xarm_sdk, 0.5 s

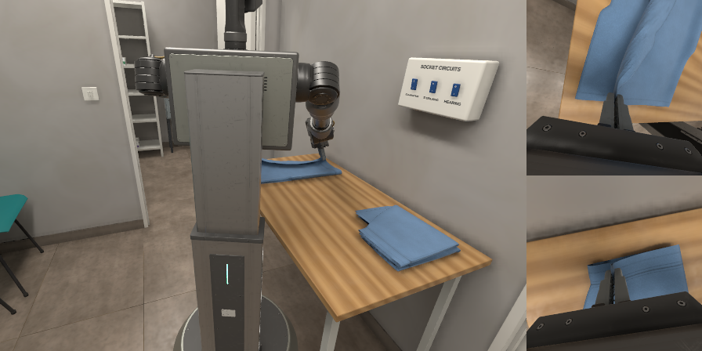R 672 -411 848, -2 -33 -94, -90 -41 16, 4. L 600 30 865, -22 -38 -90, -85 -39 37, 4. Base. Camera -813 -121 1397, 91 3 -41, 5 -100 3
right.set_servo_cartesian([672.4, -410.5, 848.4, 170.3, -17.0, -62.8])
right.set_gripper_position(32)
left.set_servo_cartesian([599.8, 29.7, 865.2, 157.6, -13.9, -59.8])
left.set_gripper_position(28)
base.move(0.0, 0.0, 0.0)

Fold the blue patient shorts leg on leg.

right.set_servo_cartesian([680.2, -407.6, 826.7, 167.8, -17.5, -62.0])
right.set_gripper_position(15)
left.set_servo_cartesian([613.2, 33.9, 824.4, 157.4, -13.8, -59.4])
left.set_gripper_position(7)
